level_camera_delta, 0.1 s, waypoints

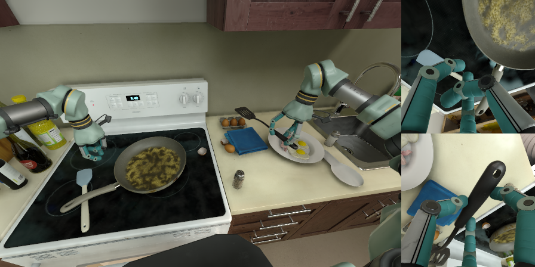R 332 408 468, -15 99 -7, -88 -16 -45, 44, tips 0 -8 145, 33 24 147, -32 24 148. L -393 462 416, 0 100 0, 99 0 14, 21, tips 0 -29 103, 12 -7 147, -12 -7 147. Base. Head -15 40. Camera 651, 0 65 76, 100 0 0

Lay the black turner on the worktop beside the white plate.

R483498500516446485485t500523486i499483498m502483498 L500500500500500500499t500501498i500500500m500500500 B500500500 E500496
